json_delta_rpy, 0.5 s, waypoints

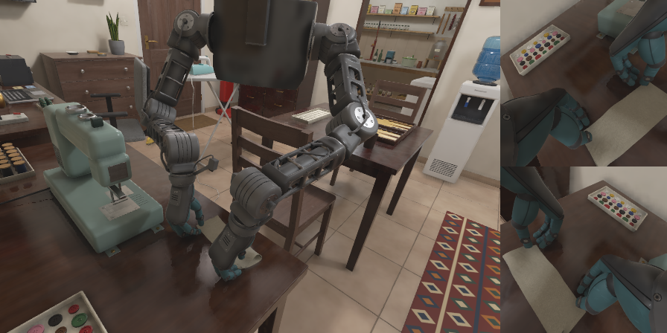R 493 -30 27, -41 27 -87, 87 -18 -46, 8, tips 15 35 124, 21 57 125, 4 59 125, -12 58 121. L 571 100 29, -44 21 -87, -63 61 47, 12, tips 15 -33 125, 21 -60 125, 4 -61 125, -12 -59 122. Camera 998 200 512, -87 -18 -47, -24 97 8

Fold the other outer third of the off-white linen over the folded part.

{"right": {"position": {"x": -9.2, "y": 11.7, "z": 9.4}, "rotation": {"roll": -5.3, "pitch": -11.3, "yaw": 2.1}, "grip": 0.27, "thumb": {"thumb_x": 0.0, "thumb_y": -9.8, "thumb_z": 0.0}, "index": {"index_x": 0.0, "index_y": 10.7, "index_z": -0.1}, "middle": {"middle_x": 0.0, "middle_y": 9.2, "middle_z": 0.2}, "ring": {"ring_x": 0.0, "ring_y": 10.5, "ring_z": 0.3}}, "left": {"position": {"x": -14.7, "y": -0.7, "z": 8.7}, "rotation": {"roll": -7.1, "pitch": -10.7, "yaw": -1.1}, "grip": 0.28, "thumb": {"thumb_x": -0.1, "thumb_y": 8.2, "thumb_z": 0.0}, "index": {"index_x": 0.0, "index_y": -7.9, "index_z": 0.0}, "middle": {"middle_x": 0.0, "middle_y": -7.4, "middle_z": 0.0}, "ring": {"ring_x": 0.0, "ring_y": -10.2, "ring_z": 0.0}}}
